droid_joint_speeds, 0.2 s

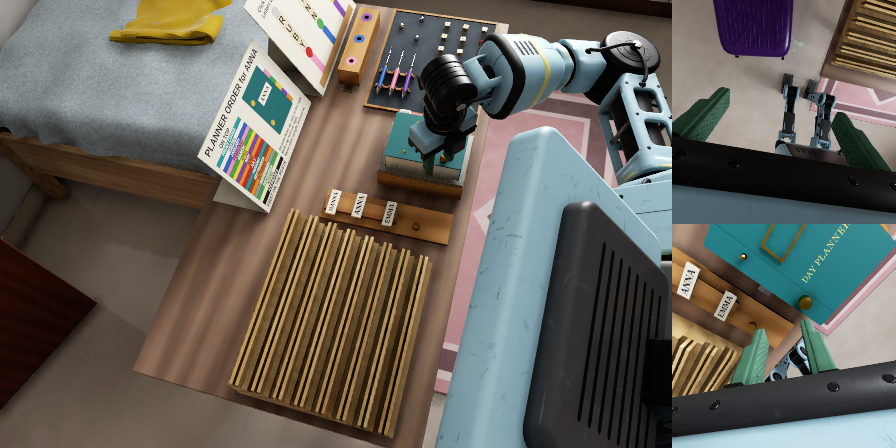R joints 80 79 -39 118 -90 103 77, 407 -422 145, -1 1 -100, -66 -75 0, 36. L joints 8 136 58 112 139 -95 56, 370 224 389, 0 0 -100, 0 -100 0, 110. Torso joints 366. Base. Camera 356 151 1036, 20 -40 -89, -95 -29 -9

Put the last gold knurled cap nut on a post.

[0.06, -0.25, 0.02, 0.08, -0.09, 0.16, -1.73, 0.67, 0.00, 0.00, 0.00, 0.00, 0.00, 0.00, 0.00, 0.00, 0.000, 0.000, 0.000, 0.00]
